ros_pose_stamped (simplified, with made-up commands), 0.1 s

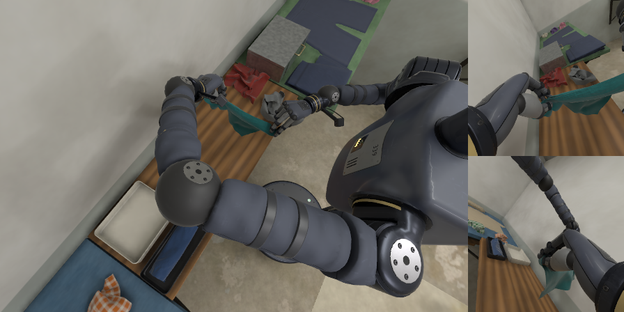R 330 -40 265, 37 67 -64, 31 56 77, 0, tips 13 42 125, 25 46 124, 6 51 127, -10 43 56, -22 42 51. L 549 -37 281, -16 -20 -97, -17 97 -18, 0, tips 16 -40 123, 24 -55 125, 6 -54 124, -10 -43 56, -22 -42 51. Base. Camera 308 346 876, 14 -35 -92, -85 -51 7
right_pose: {position: {x: 0.3302, y: -0.0402, z: 0.2654}, orientation: {x: 0.228, y: 0.877, z: 0.410, w: 0.107}}
right_gripper: {position: 0.0000}
right_thumb: {thumb_x: 0.0133, thumb_y: 0.0416, thumb_z: 0.1249}
right_index: {index_x: 0.0250, index_y: 0.0463, index_z: 0.1243}
right_middle: {middle_x: 0.0057, middle_y: 0.0506, middle_z: 0.1266}
right_ring: {ring_x: -0.0098, ring_y: 0.0430, ring_z: 0.0559}
right_little: {little_x: -0.0216, little_y: 0.0415, little_z: 0.0506}
left_pose: {position: {x: 0.5492, y: -0.0369, z: 0.2805}, orientation: {x: 0.078, y: -0.988, z: 0.097, w: 0.086}}
left_gripper: {position: 0.0000}
left_thumb: {thumb_x: 0.0161, thumb_y: -0.0397, thumb_z: 0.1233}
left_index: {index_x: 0.0235, index_y: -0.0546, index_z: 0.1247}
left_middle: {middle_x: 0.0064, middle_y: -0.0544, middle_z: 0.1241}
left_ring: {ring_x: -0.0101, ring_y: -0.0428, ring_z: 0.0558}
left_little: {little_x: -0.0219, little_y: -0.0416, little_z: 0.0510}
base: {forward: 0.0000, left: 0.0000, turn_left: 0.000}

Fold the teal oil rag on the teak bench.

right_pose: {position: {x: 0.3294, y: -0.0398, z: 0.2630}, orientation: {x: 0.235, y: 0.875, z: 0.408, w: 0.110}}
right_thumb: {thumb_x: 0.0171, thumb_y: 0.0655, thumb_z: 0.1149}
right_index: {index_x: 0.0204, index_y: 0.0375, index_z: 0.1201}
right_middle: {middle_x: 0.0049, middle_y: 0.0371, middle_z: 0.1191}
right_ring: {ring_x: -0.0102, ring_y: 0.0426, ring_z: 0.0559}
right_little: {little_x: -0.0211, little_y: 0.0413, little_z: 0.0509}
left_pose: {position: {x: 0.5509, y: -0.0381, z: 0.2818}, orientation: {x: 0.075, y: -0.989, z: 0.097, w: 0.079}}
left_thumb: {thumb_x: 0.0176, thumb_y: -0.0576, thumb_z: 0.1160}
left_index: {index_x: 0.0217, index_y: -0.0462, index_z: 0.1214}
left_middle: {middle_x: 0.0058, middle_y: -0.0470, middle_z: 0.1206}
left_ring: {ring_x: -0.0103, ring_y: -0.0430, ring_z: 0.0554}
left_little: {little_x: -0.0215, little_y: -0.0416, little_z: 0.0510}
